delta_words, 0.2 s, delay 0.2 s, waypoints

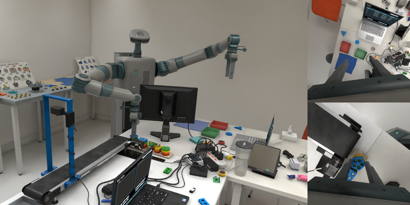R -96 660 1559, 1 100 -1, 2 1 100, 53. L 565 274 1830, 1 100 0, 1 0 -100, 84. Base. Camera 732, 1 26 96, 100 -5 0

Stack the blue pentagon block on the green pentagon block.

R down 9 away 1 close 10 L left 1 tipaway 0 B500500500
